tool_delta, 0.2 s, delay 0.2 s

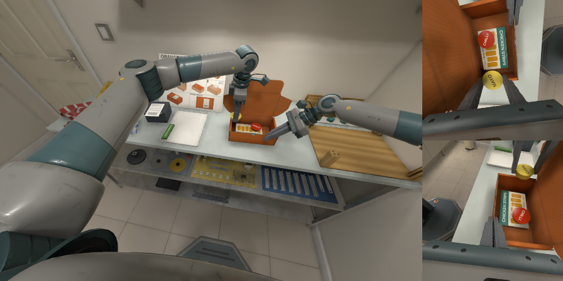R 264 493 459, -65 75 9, 14 0 99, 2. L 120 431 554, 1 99 11, -13 11 -98, 54. Base. Head 10 48. Camera 1396, 0 75 67, 100 0 0

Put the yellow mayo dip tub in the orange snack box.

R498500501500501500498 L544494551501500500490 B500500500 E501500
